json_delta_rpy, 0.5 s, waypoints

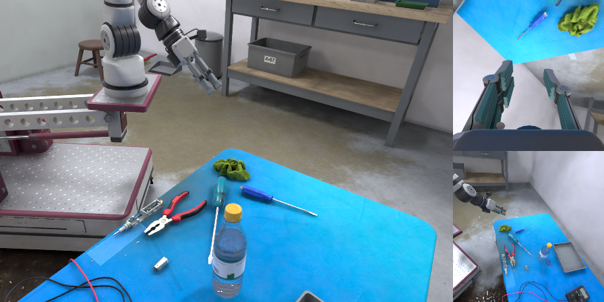R 696 -308 333, 64 -21 -74, -22 87 -44, 45. Camera 726 -1225 680, 3 85 -52, 100 0 6

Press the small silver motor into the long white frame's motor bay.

{"arm": {"position": {"x": -34.9, "y": -156.8, "z": -84.2}, "rotation": {"roll": -22.2, "pitch": 24.2, "yaw": -5.0}, "grip": 0.37}}
